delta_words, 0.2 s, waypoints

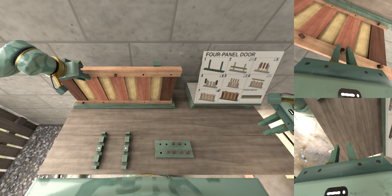R 437 357 143, 0 100 0, 19 0 98, 24. L -300 321 380, 17 81 57, -98 19 1, 19. Base. Head 0 51. Camera 605, 0 78 62, 100 0 0

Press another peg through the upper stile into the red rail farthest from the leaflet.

R right 0 L near 14 tipaway 0 B500500500 E499499
